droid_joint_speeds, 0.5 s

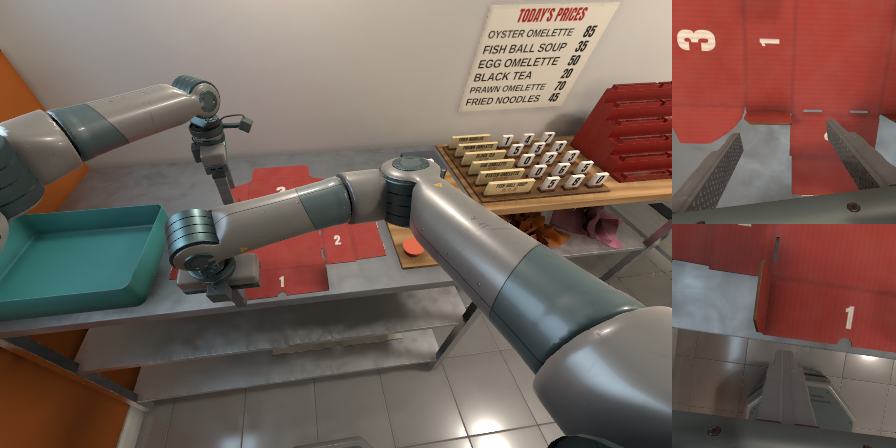R joints 77 -4 -92 103 -113 94 -74, 469 154 868, 18 0 -98, 0 -100 0, 0. L joints 90 26 -94 69 92 -87 -37, 740 192 934, -2 -1 -100, -98 -18 2, 100. Torso joints 702. Base. Head -7 46. Camera 137 -9 1428, 69 -9 -72, -13 -99 0

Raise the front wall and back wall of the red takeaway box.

[0.02, -0.10, -0.02, -0.19, -0.01, -0.03, -0.08, 1.00, -0.15, -0.04, -0.06, -0.07, -0.08, 0.16, -0.24, 0.22, 0.000, 0.000, 0.000, 0.000, 0.00, 0.00]
